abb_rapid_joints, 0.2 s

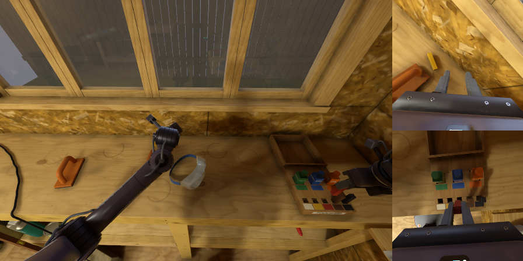R joints 84 103 -85 111 -74 -1 100, 386 -500 1155, 26 0 -97, -2 -100 -1, 16. L joints 29 17 -44 98 35 -75 52, 645 121 1153, 76 14 -64, 49 -78 40, 34. Torso joints 929. Base. Head 0 43. Camera 138 -3 1645, 73 0 -68, 0 -100 0
T_ROB_R: MoveAbsJ [84.0,102.7,-84.9,111.0,-73.8,-1.1,99.7], vmax, fine, tool0;
T_ROB_R: g_MoveTo 15.7;
T_ROB_L: MoveAbsJ [28.7,17.3,-43.7,98.4,34.7,-74.5,51.5], vmax, fine, tool0;
T_ROB_L: g_MoveTo 34.4;
Set_torso [929.2];
Set_base [0.0,0.0,0.0];
Set_head [-0.1,43.0];

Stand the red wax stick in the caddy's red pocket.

T_ROB_R: MoveAbsJ [82.5,102.7,-86.6,110.8,-70.6,-2.1,99.1], vmax, fine, tool0;
T_ROB_R: g_MoveTo 12.9;
T_ROB_L: MoveAbsJ [32.2,15.1,-42.1,93.3,36.3,-81.5,52.7], vmax, fine, tool0;
Set_base [-0.1,-0.1,0.0];
